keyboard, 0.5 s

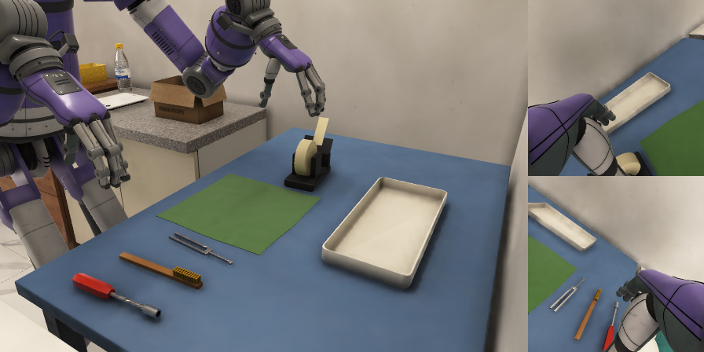R -248 229 538, 0 100 0, 84 0 -54, 96, tips 15 -12 123, 21 106 124, 4 106 125, -13 107 122. L 48 208 795, 0 100 0, -84 0 54, 96, tips 15 12 123, 21 -106 124, 4 -106 125, -13 -107 122. Base. Camera 396, 0 42 91, 100 0 0

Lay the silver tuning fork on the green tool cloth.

B 38 42 -0.4
